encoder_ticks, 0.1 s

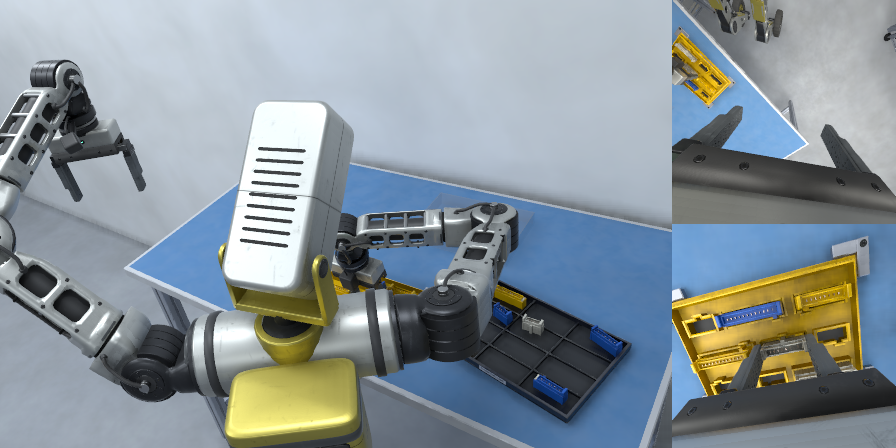R joints 80 30 -88 112 -108 95 118, 405 -94 36, 14 -10 -98, -61 -80 0, 58. L joints 170 42 -139 79 -43 115 -157, 347 328 439, 0 0 -100, 0 100 0, 110. Torso joints 386. Base. Camera -566 -153 927, 82 8 -57, -2 -99 -17
2956,2391,1048,3319,819,3131,3393,58,3977,2528,463,2947,1557,3358,257,110,386,0,0,2048

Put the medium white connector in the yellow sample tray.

2953,2391,1045,3319,814,3127,3393,49,3976,2528,463,2947,1557,3358,257,110,386,0,0,2048
